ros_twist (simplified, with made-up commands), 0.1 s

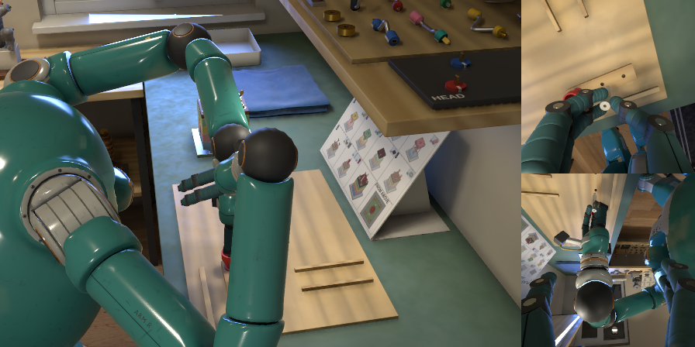R 302 -243 332, 8 76 -64, -100 10 -1, 126, tips 0 -75 146, 12 74 147, -12 74 147. L 344 -158 125, 2 4 -100, -63 -77 -4, 1, tips 0 10 146, 12 -8 147, -12 -9 147. Base. Camera -11 -1049 877, 35 78 -52, 91 -42 0

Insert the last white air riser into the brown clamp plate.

right_twist: {linear: {x: 0.000, y: 0.000, z: 0.000}, angular: {x: 0.00, y: 0.00, z: 0.00}}
right_gripper: {position: 0.126}
right_thumb: {thumb_x: 0.000, thumb_y: 0.000, thumb_z: 0.000}
right_index: {index_x: 0.000, index_y: 0.000, index_z: 0.000}
right_middle: {middle_x: 0.000, middle_y: 0.000, middle_z: 0.000}
left_twist: {linear: {x: 0.072, y: 0.227, z: 0.041}, angular: {x: 0.05, y: 0.04, z: 0.56}}
left_gripper: {position: 0.000}
left_thumb: {thumb_x: 0.000, thumb_y: 0.000, thumb_z: 0.000}
left_index: {index_x: 0.000, index_y: 0.000, index_z: 0.000}
left_middle: {middle_x: 0.000, middle_y: 0.000, middle_z: 0.000}
cmd_vel: {linear: {x: 0.000, y: 0.000}, angular: {z: 0.00}}
